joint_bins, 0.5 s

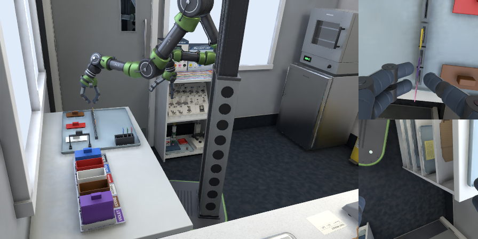R joints -12 -41 135 0 -112 -9, 225 -176 128, 35 18 -92, 87 30 39, 126, tips 0 -75 146, 12 74 147, -12 74 147. L joints -29 28 64 -29 -69 -126, 614 -28 107, -6 -2 -100, 94 34 -7, 12, tips 0 15 145, 12 -14 147, -12 -14 146. Torso joints 758. Base. Camera 136 1503 746, -2 -90 -43, -100 -1 7

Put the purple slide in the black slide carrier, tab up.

128 128 128 128 128 128 255 128 128 128 128 128 128 128 128 128 128 129 114 125 140 135 5 128 125 128 128 132 127 128 131 128 128 128 128 128
